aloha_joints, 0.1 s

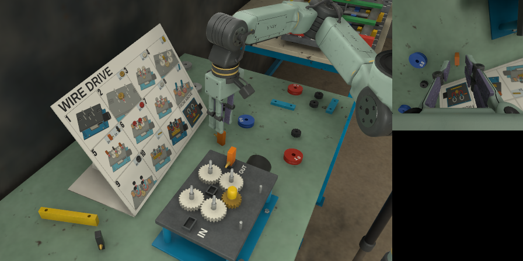R joints 55 97 -74 127 -74 98 -88, 588 60 903, -1 1 -100, 32 95 0, 32. Torso joints 613. Base. Camera 299 706 1467, 38 -66 -65, -87 -49 0
[0.960, 1.693, -1.286, 2.210, -1.292, 1.718, -1.531, 0.27, 0.613, 0.000, 0.000, 0.000]

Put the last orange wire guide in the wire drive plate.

[0.959, 1.697, -1.287, 2.214, -1.297, 1.721, -1.537, 0.27, 0.613, 0.000, 0.000, 0.000]
